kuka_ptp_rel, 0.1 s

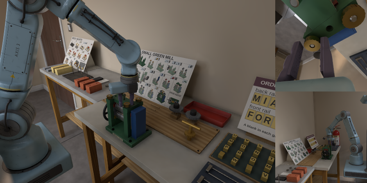R joints 30 15 -1 116 -14 57 69, 416 -208 1033, 1 1 -100, 90 -45 0, 32. Torso joints 518. Base. Camera 0 -670 1369, 64 64 -42, 71 -71 -1

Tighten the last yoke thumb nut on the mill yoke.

PTP_REL {A1 1.25, A2 -0.14, A3 1.97, A4 0.19, A5 -0.59, A6 -0.01, A7 -10.47}
